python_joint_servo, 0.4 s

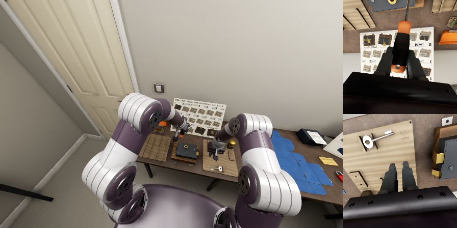R joints -2 30 38 90 0 21 1, 435 -177 993, 1 0 -100, -1 100 0, 15. L joints -19 9 34 101 -1 7 1, 494 41 1151, 47 -16 -87, 33 94 1, 32. Torso joints 867. Base. Camera 21 18 1746, 69 15 -70, 22 -98 0
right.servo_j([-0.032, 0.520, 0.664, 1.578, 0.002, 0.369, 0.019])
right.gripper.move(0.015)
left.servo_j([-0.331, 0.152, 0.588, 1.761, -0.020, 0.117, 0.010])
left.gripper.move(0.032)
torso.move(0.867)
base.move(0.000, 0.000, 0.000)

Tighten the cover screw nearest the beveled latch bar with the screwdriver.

right.servo_j([-0.032, 0.521, 0.663, 1.576, 0.000, 0.370, 0.020])
left.servo_j([-0.369, 0.003, 0.822, 1.925, 0.017, -0.612, -0.013])
left.gripper.move(0.020)
